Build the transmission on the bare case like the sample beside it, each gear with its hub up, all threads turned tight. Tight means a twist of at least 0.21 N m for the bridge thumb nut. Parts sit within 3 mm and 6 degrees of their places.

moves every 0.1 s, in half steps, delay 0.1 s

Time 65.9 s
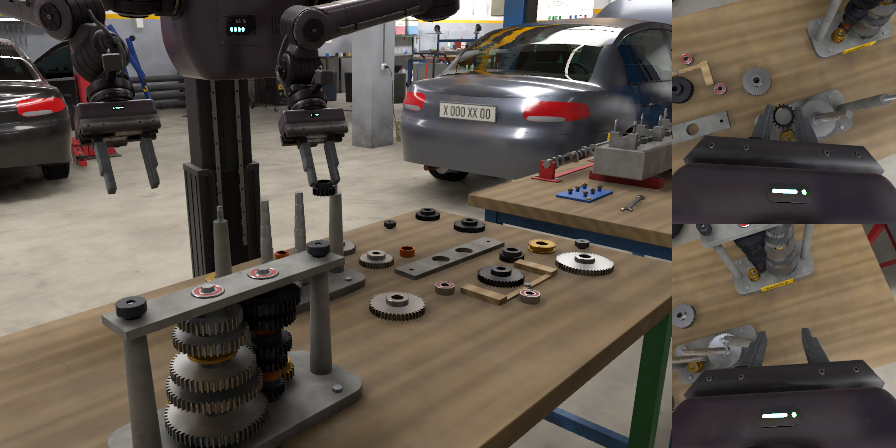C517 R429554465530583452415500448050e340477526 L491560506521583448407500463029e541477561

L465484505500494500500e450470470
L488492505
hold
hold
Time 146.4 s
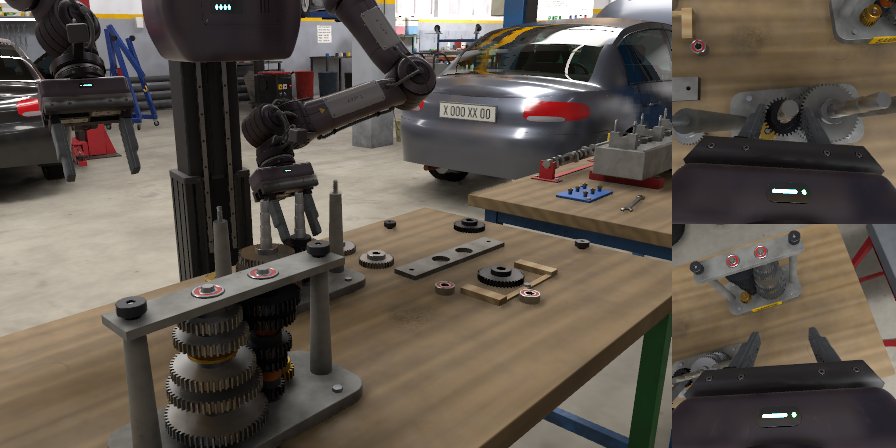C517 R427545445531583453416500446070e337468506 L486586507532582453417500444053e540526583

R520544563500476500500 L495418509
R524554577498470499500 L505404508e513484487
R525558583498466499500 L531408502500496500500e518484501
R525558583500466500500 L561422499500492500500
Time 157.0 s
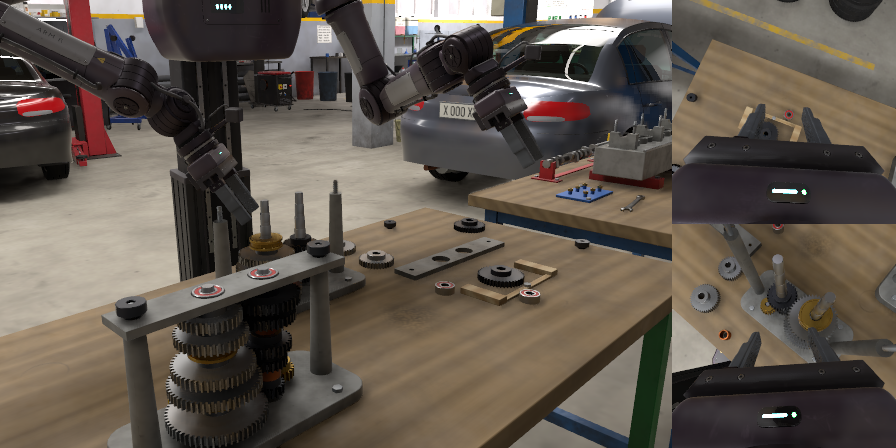C517 R465577512557582501503500400068e362486483 L584554502549583472450500413053e528536599

R511500556500466500500
R511502556500466500500
R512504554500466500500
R512508554502466501500
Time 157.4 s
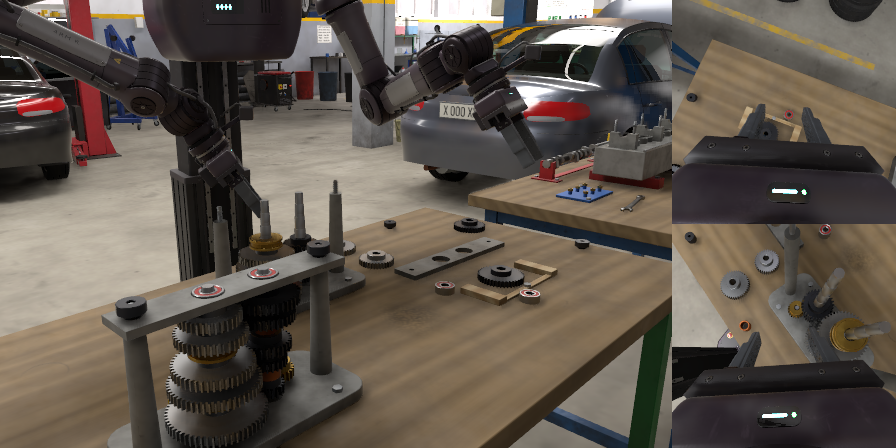C517 R467577523555582514526499403068e367488481 L584553502549582472450500413053e528536599

R512516554500466500500
R512522554500466500500
R511530556500466500500
R508538556500466500500
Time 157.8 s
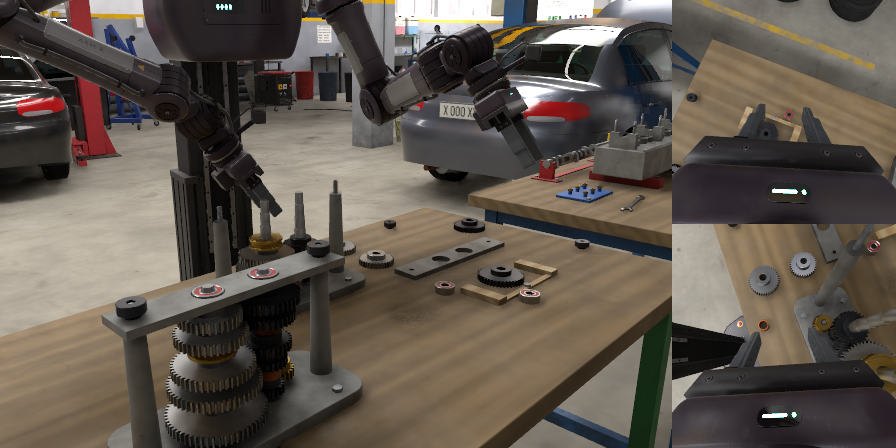C517 R470582536548582530553500415068e380493477 L584553502549583472450500413053e528536599

R508548556500466500500
R508556554500466500500
R507556546500472500500
R506546534500480500500
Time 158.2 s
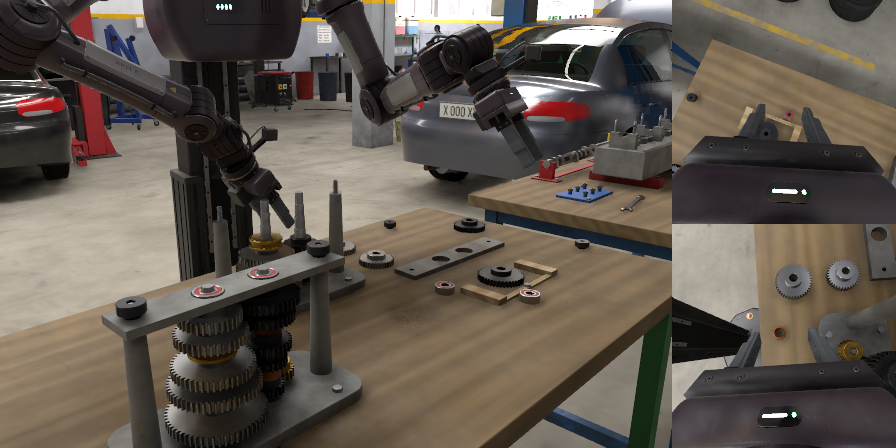C517 R473593548539582541573500432068e394501478 L584553502549583472450500413053e528536599

R501528522500486500500
R499510509
hold
R497500501
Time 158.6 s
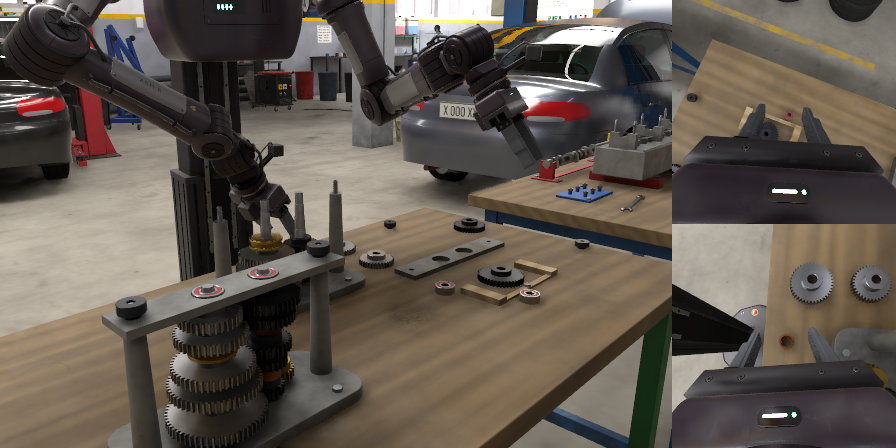C517 R473599552535582544579500438068e398504479 L584553503549583472450500413053e528536599

hold
R500508500500500500475
R500524500
R500536500e515512507
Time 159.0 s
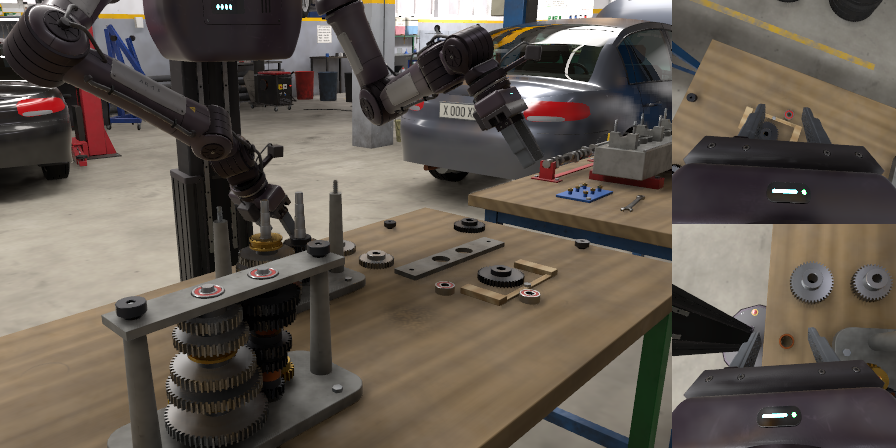C517 R473600552535582544579500438068e398504479 L584553503549583472450500413053e528536599

R502540501
R499536502
R497528501
R499516502
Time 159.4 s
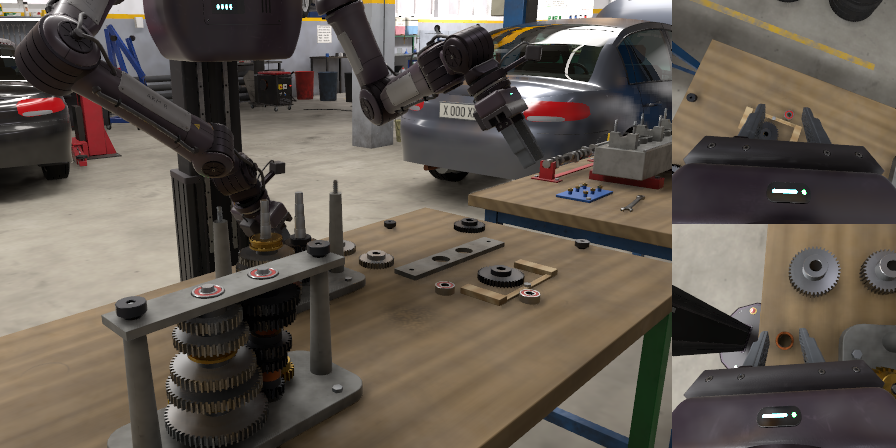C517 R474608552535582544579500438043e401508481 L584553502549583472450500413053e528536599

R499506502
hold
hold
R498500499500500500460
R500498500500500500460
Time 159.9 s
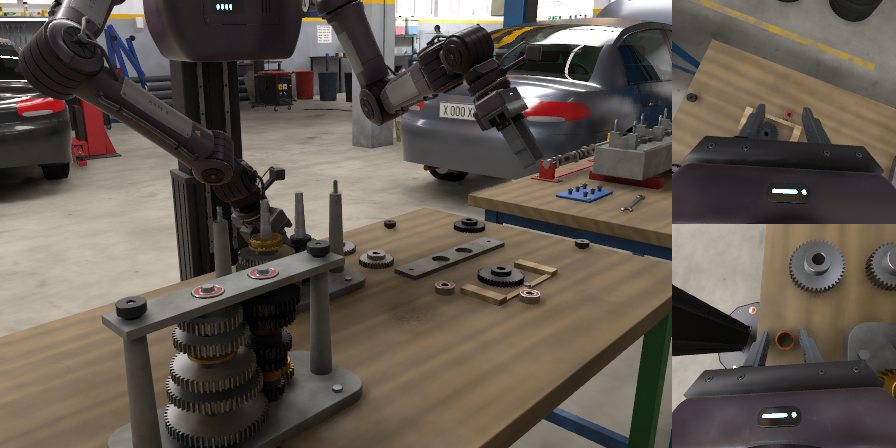C517 R474610552535582544579500438043e401509482 L584553502549583472450500413053e528536599

R499498502500500500460
R499498502500500500461
R497500501
hold
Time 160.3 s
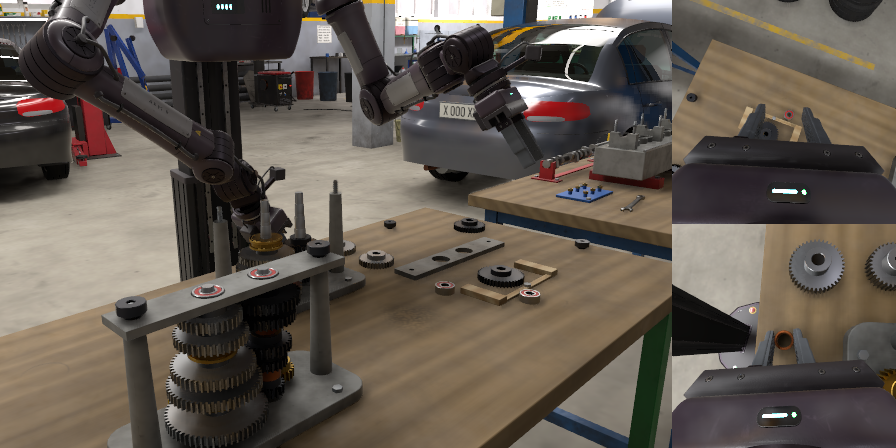C517 R474610552535582545579500438026e401509482 L584553502549583472450500413053e528536599

R500496500
R501474498500504500500
R501448494500508500500
R506436483500516500500
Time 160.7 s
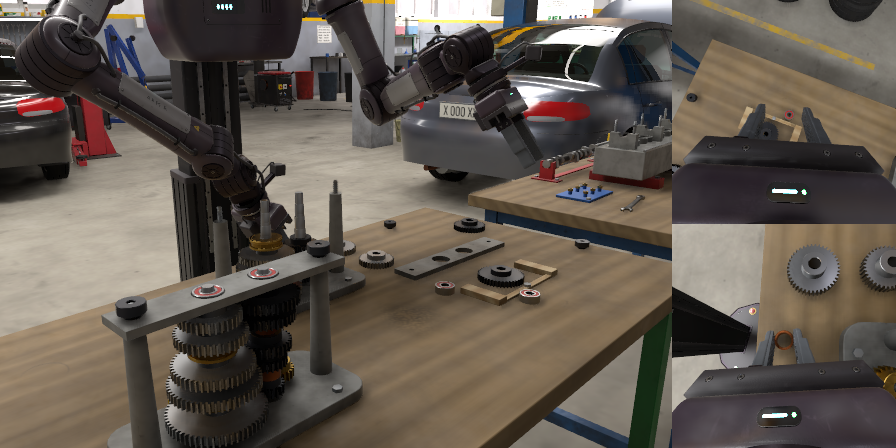C517 R474604551536582543577500436026e399506480 L584553502549583472450500413053e528536599

R513438470500526500500
R516442465500534500500
R514448464500536500500
R515448463498536499500
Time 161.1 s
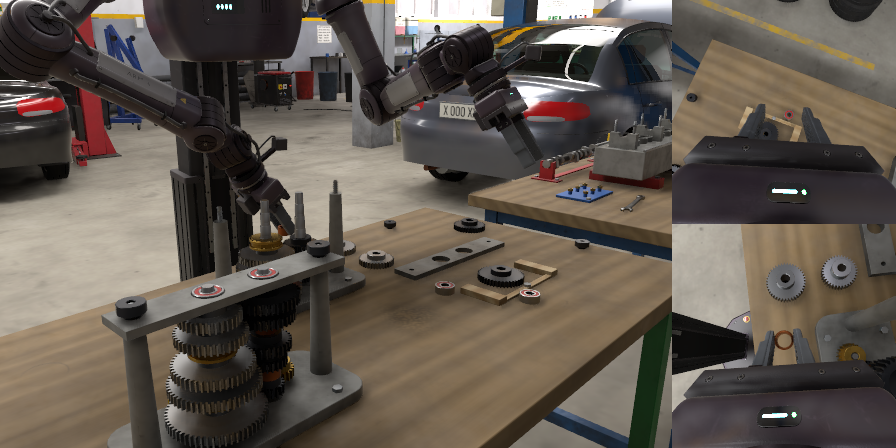C517 R477593544544583535562500422026e393502478 L584553502549583472450500413053e528536599

R515450463498534499500
R515452463500534500500
R514452464500536500500
R514450464500536500500
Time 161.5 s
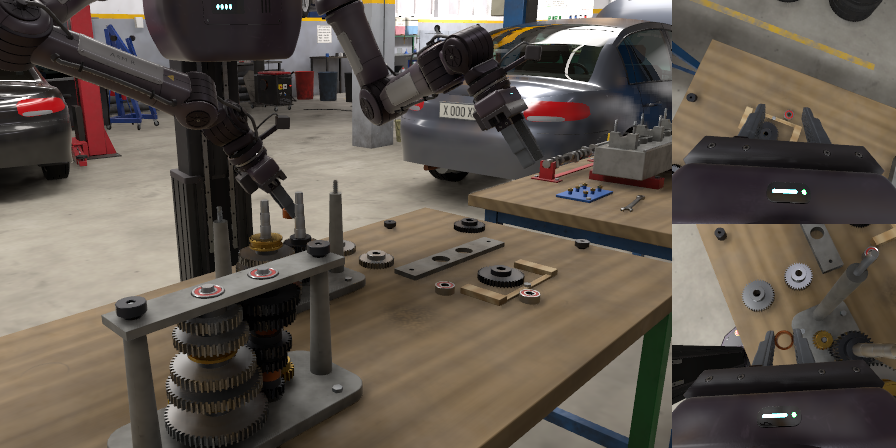C517 R481581535553583520535500406026e385497478 L584553502549583472450500413053e528536599

R513450463500534500500
R513452463500534500500
R513454463498534499500
R510456464498536499500
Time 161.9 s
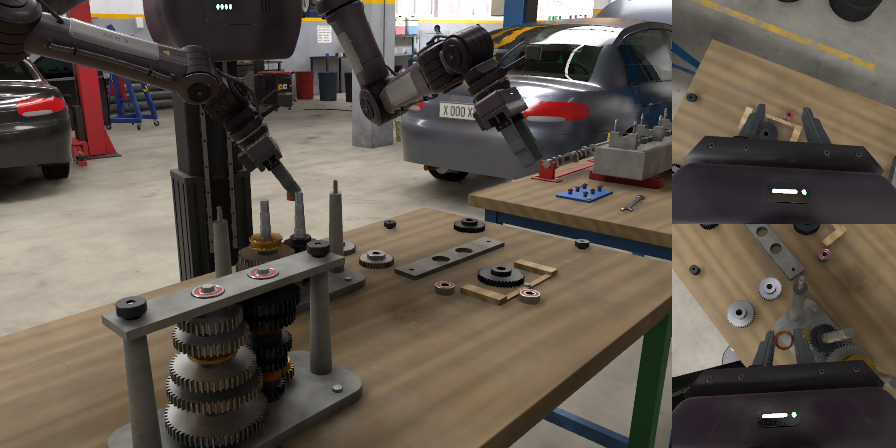C517 R484571527556583507512500401026e384495477 L584553502549583472450500413053e528536599

R510460464500536500500
R510466464500534500500e521490492
R506472466500534500500
R504480465500536500500
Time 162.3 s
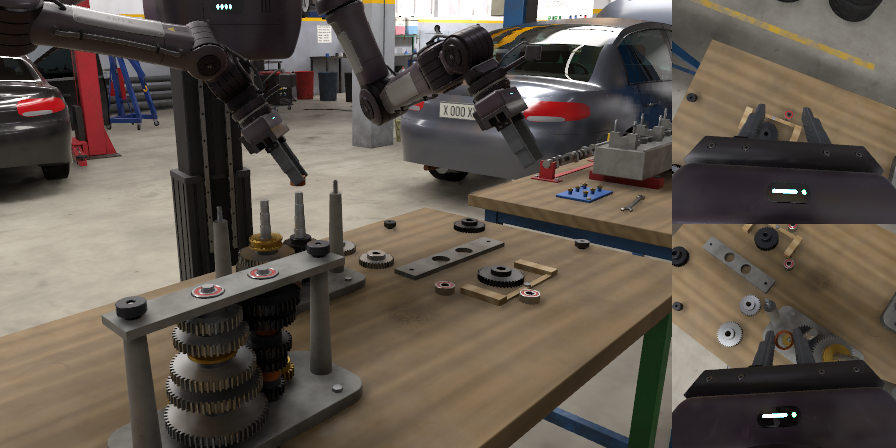C517 R486563518556582491485500401026e386493476 L584553502549582472450500413053e528536599

R502486466500536500500
R499490467500534500500
R500496469499534502500
R497500477499528502500
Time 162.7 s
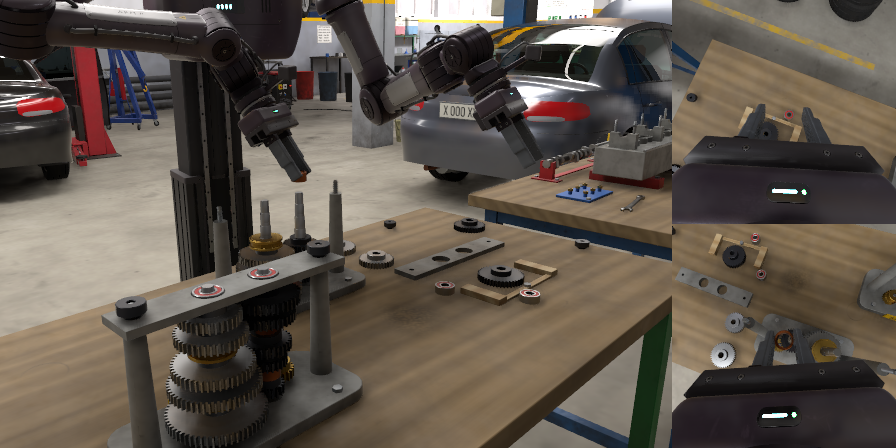C517 R487560511552582477459500409026e390495475 L584553502549583472450500413053e528536599

R498500485500518500500
R498500492500510500500
hold
hold
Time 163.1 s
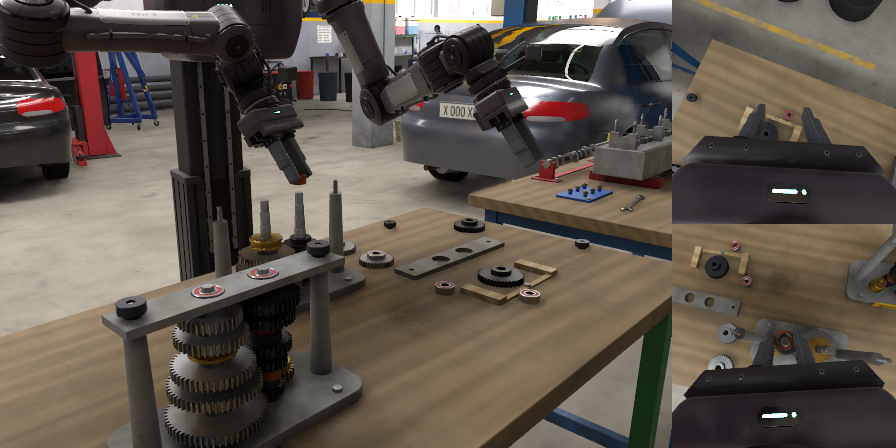C517 R487560507548583471449500414026e395498476 L584553502549583472450500413053e528536599

hold
hold
R498500503
hold
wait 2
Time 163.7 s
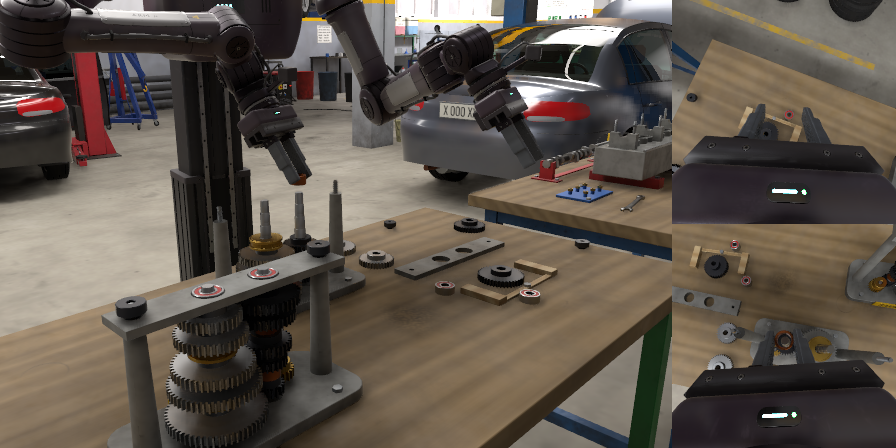C517 R487561508548583471449500414026e395498476 L584553502549583472450500413053e528536599

R499518502
R499538502
R499548502
R497552501
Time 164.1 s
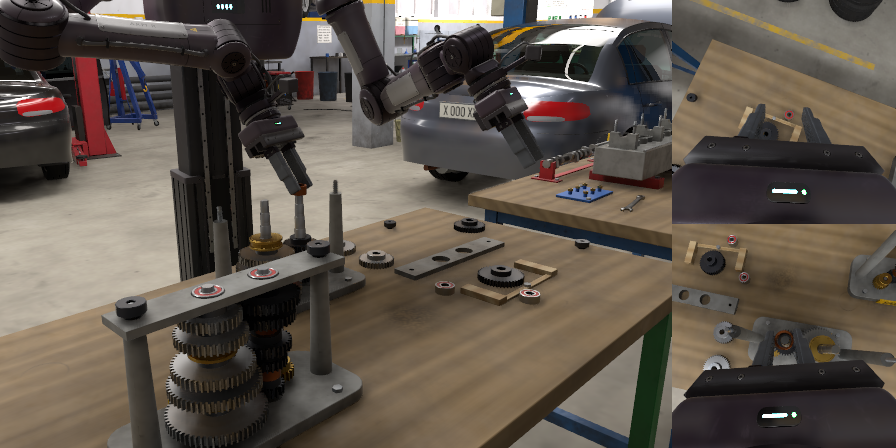C517 R487566508548583471448500414026e394498477 L584553502549583472450500413053e528536599

R497556501
R497554501
R499542502
R499530502
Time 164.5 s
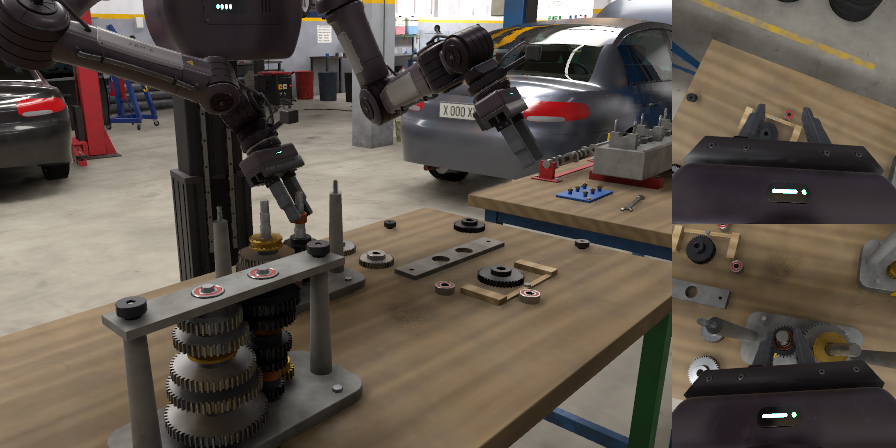C517 R487579507548583471449499414026e393498476 L584553502549583472450500413053e528536599

R498526503
R498524503
R498512503
hold
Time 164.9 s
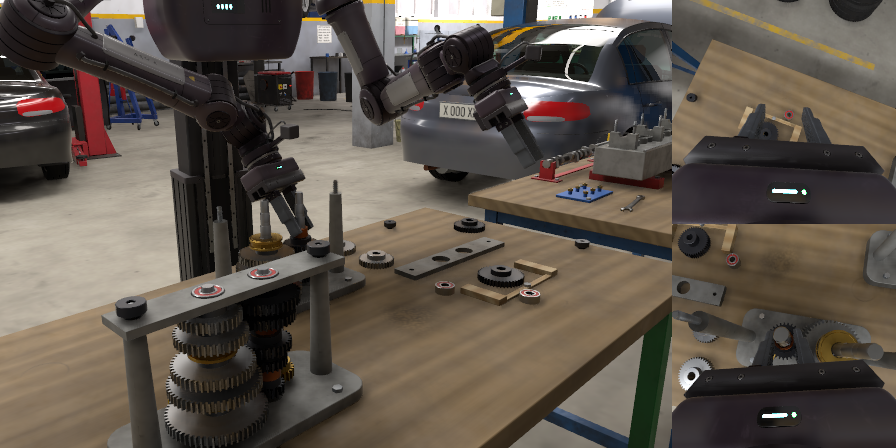C517 R487584507548582471449500414026e396498476 L584553502549583472450500413053e528536599

hold
R496502502500500500527
hold
hold
hold
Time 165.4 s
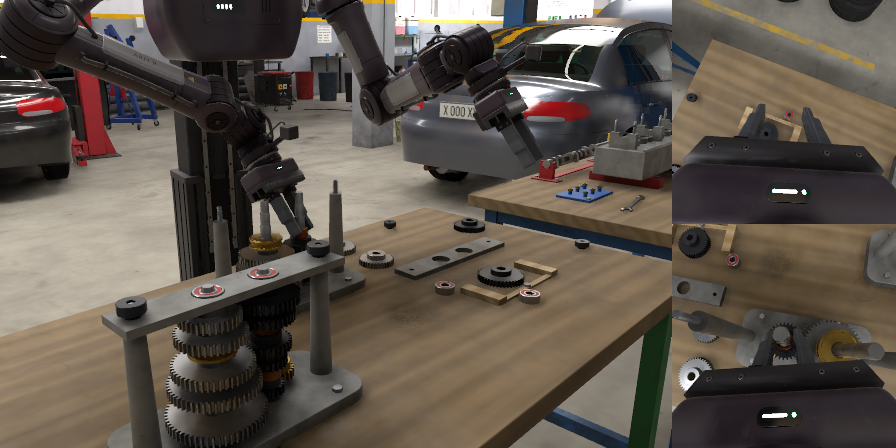C517 R487584507549582471448500414026e396498476 L584553502549583472450500413053e528536599

hold
hold
R500498500
hold
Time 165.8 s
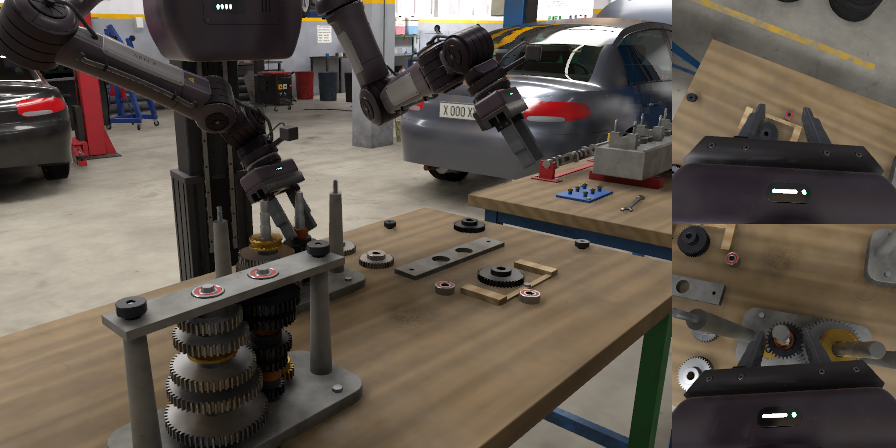C517 R487585508548583471449500414053e396498476 L584553502549583472450500413053e528536599

R499484502
R501460503
R518440497e500502500
R543430486
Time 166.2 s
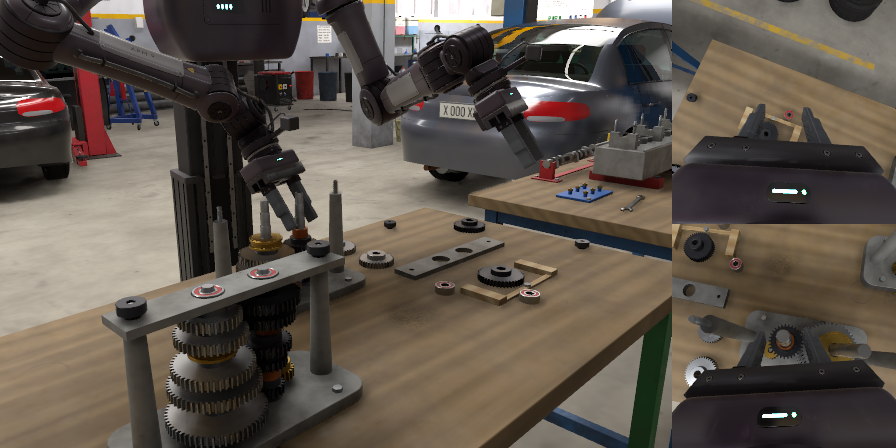C517 R488577507549582471449500414053e395498476 L584553502549582472450500413053e528536599

R564426482500498500500
R573428488500492500500
R565436504499482502500
R551452528499472502500
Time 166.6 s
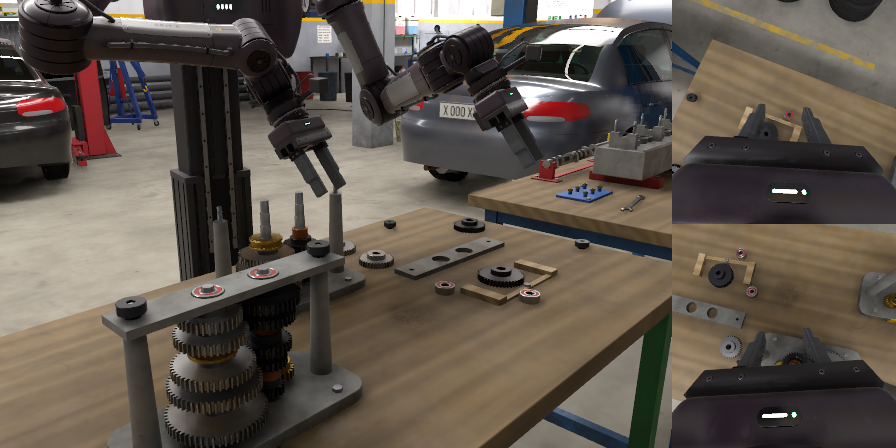C517 R502563505550582473453500412053e403500477 L584554502549583472450500413053e528536599

R533470546500466500500
R518484552500464500500
R508492556500464500500
R506496557501464498500
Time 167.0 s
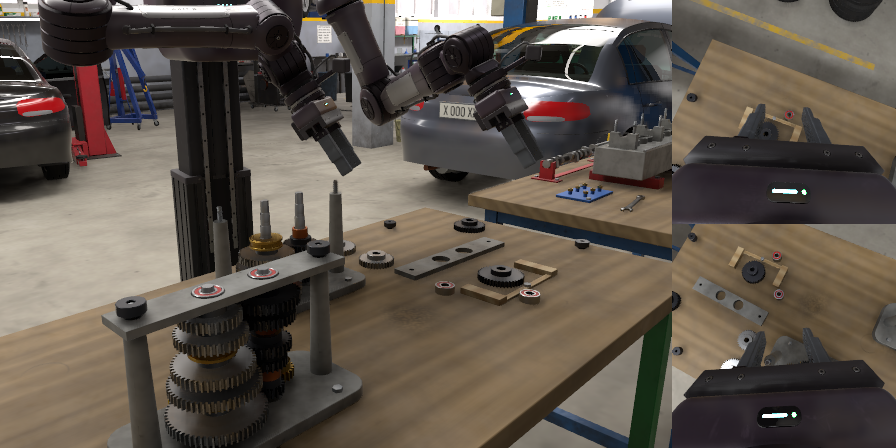C517 R509557516555583489480500402053e411497476 L584553503549583472450500413053e528536599

R504498556501462498500
R502498555500462500500
R503498558500464500500
R503500558501464498500
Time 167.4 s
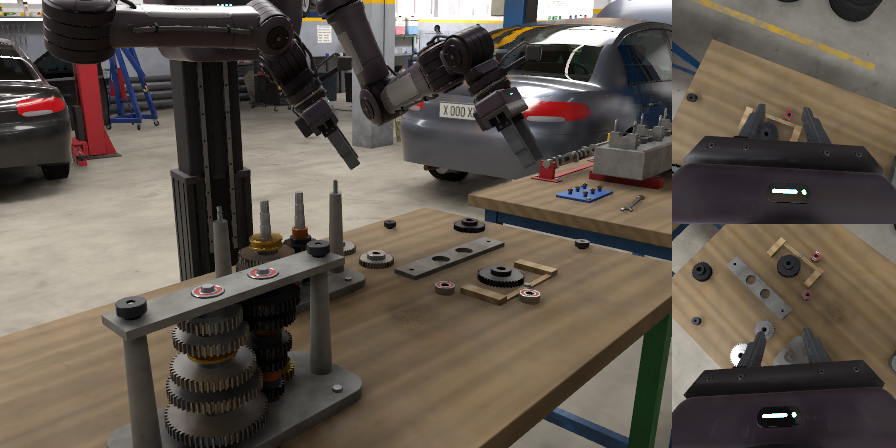C517 R510557527556583503505500400053e411497476 L584553502549583472450500413053e528536599

R501502557500464500500
R499506556500464500500
R498514557500464500500
R494526557500464500500
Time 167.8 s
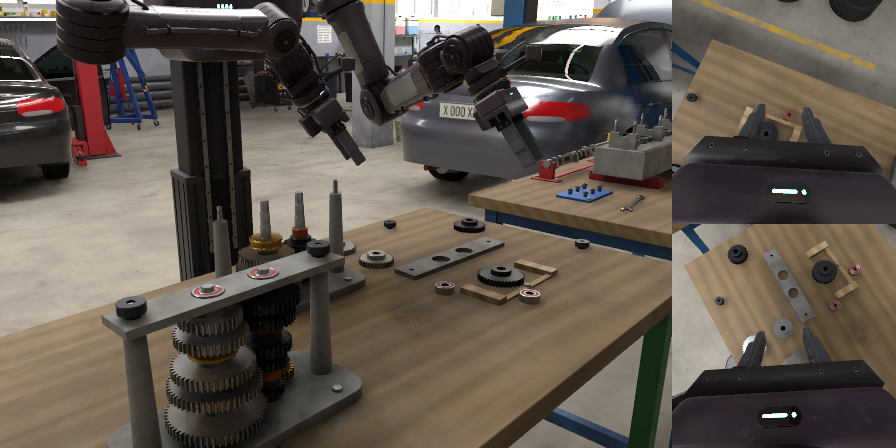C517 R511558539553583518533500406053e416497477 L584553503549583472450500413053e528536599

R488540558501464498500
R484554558501464498500
R479568555500466500500
R475584550500468500500
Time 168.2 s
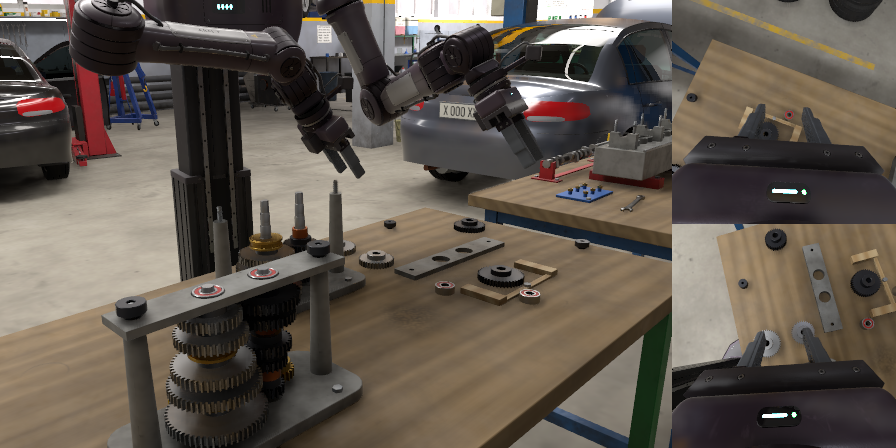C517 R508569552546582532558500418053e419501480 L584553503549583472450500413053e528536599

R474590547500470500500
R473592542500472500500
R475582534501478498500
R480562525501484498500
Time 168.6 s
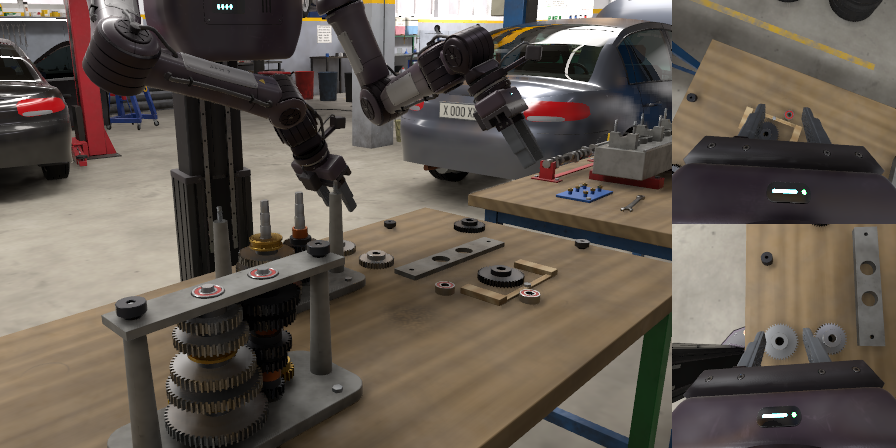C517 R503589562538583542574500433053e422508485 L584553503549583472450500413053e528536599

R486536515500490500500
R491514507
R497502501
hold
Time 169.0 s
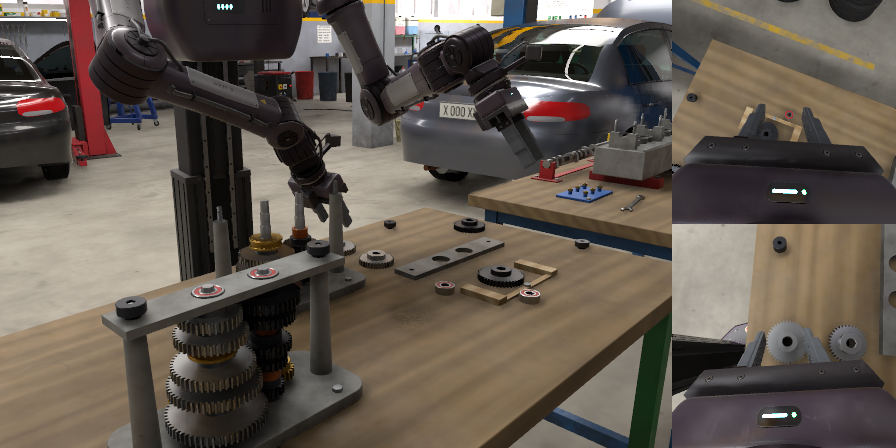C517 R501596565535582544578500438053e423511488 L584553503549583472450500413053e528536599

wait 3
R497496501
hold
hold
R498500499
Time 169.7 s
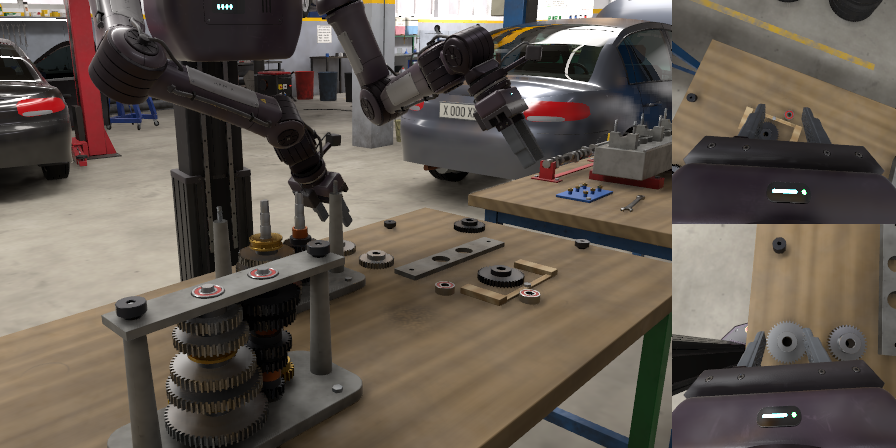C517 R501596565535582544578500438053e423511488 L584553503549583472450500413053e528536599

hold
R497502501
R498516499
R501532498
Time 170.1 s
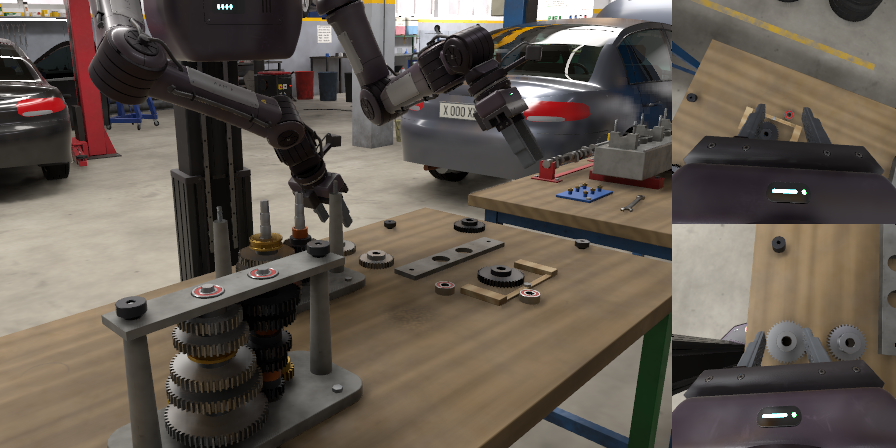C517 R501598565535582544578500438053e423512488 L584553503549583472450500413053e528536599

R501540498
R497542501
R497534501
R497524501
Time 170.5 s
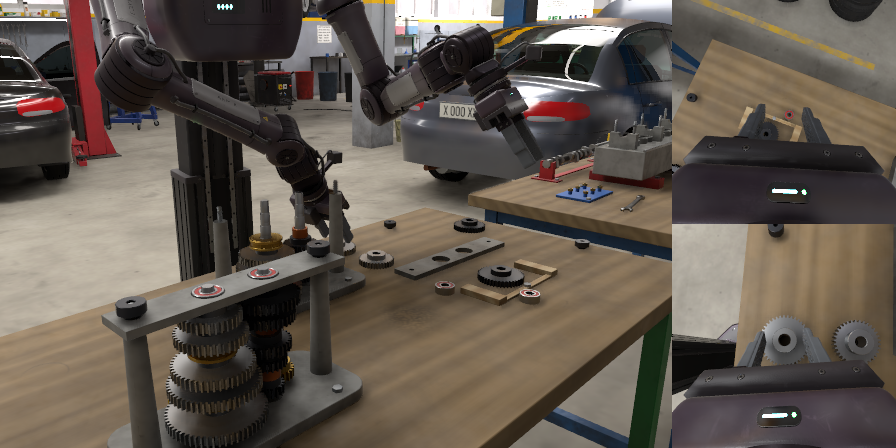C517 R502606564535582544578500438053e424514490 L584554503549583472450500413053e528536599

R497512501
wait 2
R497502498498500499460
R497502498498500499460
R497502498499500502460
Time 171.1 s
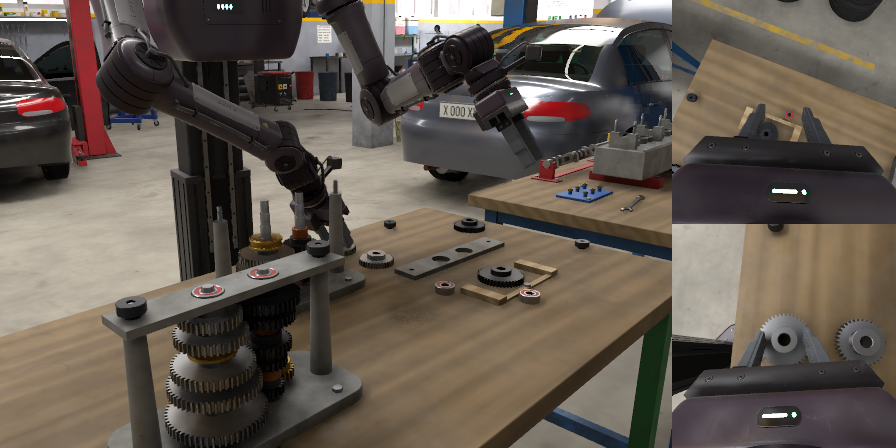C517 R502608564536582545578500438053e424516492 L584554503549583472450500413053e528536599

hold
R496502500498500499460
R497502501500500500462
hold
